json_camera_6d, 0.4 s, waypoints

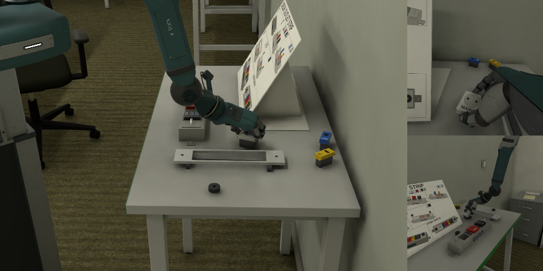R 119 -7 1353, 25 45 86, 91 19 -36, 29, tips 15 16 125, 16 77 126, 6 44 74. Base. Camera 1536, -2 -88 -48
{"arm": {"position": [0.119, -0.007, 1.353], "rotation": [0.324, -0.875, 0.359, 0.912, 0.188, -0.364], "gripper": 0.029, "thumb": [0.015, 0.016, 0.125], "index": [0.016, 0.077, 0.126], "middle": [0.006, 0.044, 0.074]}, "base": [0.000, 0.000, 0.000]}

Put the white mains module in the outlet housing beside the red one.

{"arm": {"position": [0.118, -0.005, 1.352], "rotation": [0.337, -0.899, 0.280, 0.889, 0.206, -0.409], "gripper": 0.012, "thumb": [0.015, 0.021, 0.124], "index": [0.015, 0.071, 0.125], "middle": [0.007, 0.044, 0.069]}, "base": [0.000, 0.000, 0.000]}
